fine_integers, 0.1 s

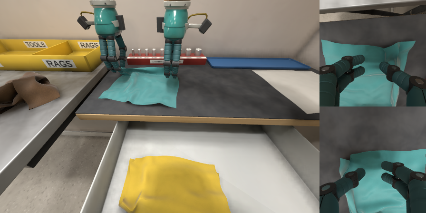R 522 -25 892, 0 -1 -100, -99 14 0, 27, tips 0 -22 145, 12 23 146, -12 23 146. L 545 152 894, -1 0 -100, 99 -13 -1, 25, tips 0 20 144, 12 -22 145, -12 -21 146. Base. Head 2 44. Camera 190 3 1047, 72 3 -69, 4 -100 0
52195,-2493,89215,20563,-23658,51,2733,0,-2172,14455,1151,2259,14592,-1152,2281,14593,54525,15219,89370,-23540,-20729,198,2487,0,2034,14388,1151,-2190,14528,-1151,-2136,14557,0,0,0,353,7664

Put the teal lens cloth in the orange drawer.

52298,-2590,88715,20666,-23568,51,3168,0,-2526,14539,1151,2338,14642,-1152,2381,14693,54129,15105,88770,-23550,-20719,199,2234,0,2434,14488,1152,-2390,14628,-1151,-2336,14657,-5,0,0,343,7669
